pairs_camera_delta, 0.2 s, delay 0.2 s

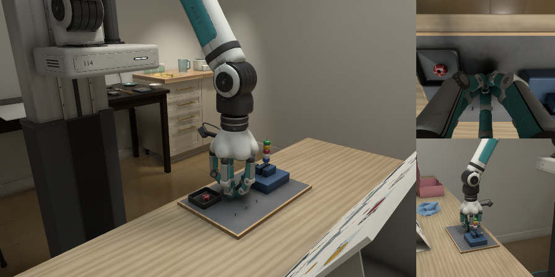R 58 117 705, 1 94 33, 99 4 -16, 8, tips 0 -11 147, 10 -4 147, 7 10 147, -8 11 147, -12 -4 147. Camera 368, -2 -94 -33

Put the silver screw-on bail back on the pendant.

position x=+0 y=-37 z=-13 rotation rx=-0.1 ry=+0.0 rz=+0.0 grip=-8 thumb thumb_x=+0 thumb_y=+8 thumb_z=-4 index index_x=-9 index_y=+4 index_z=-6 middle middle_x=-7 middle_y=-9 middle_z=-6 ring ring_x=+6 ring_y=-8 ring_z=-6 little little_x=+11 little_y=+3 little_z=-6
